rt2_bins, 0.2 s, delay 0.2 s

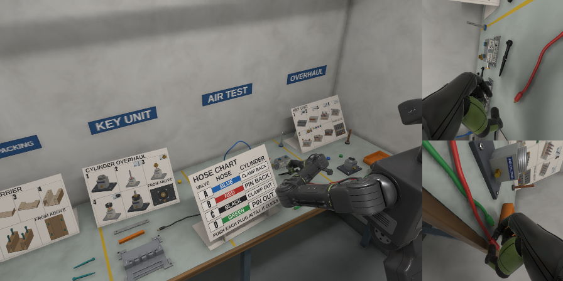R 418 -453 6, -10 -63 -77, 99 -15 0, 2, tips 17 35 105, 18 58 107, 6 46 62, -10 43 55, -22 43 50. L 554 83 82, 19 54 -82, -93 36 2, 12, tips 18 -28 106, 17 -66 108, 6 -43 74, -10 -40 66, -21 -39 60. Base. Camera -384 876 1055, 80 -30 -52, -38 -92 -5

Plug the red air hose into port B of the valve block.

0 128 128 128 128 128 128 255 128 128 128 128 128 128 128 128 128 128 128 128 128 128 128 129 128 127 128 128 128 223 128 128 128 128 128 128 128 128 128 128 128 128 128 128 128 128 128 128
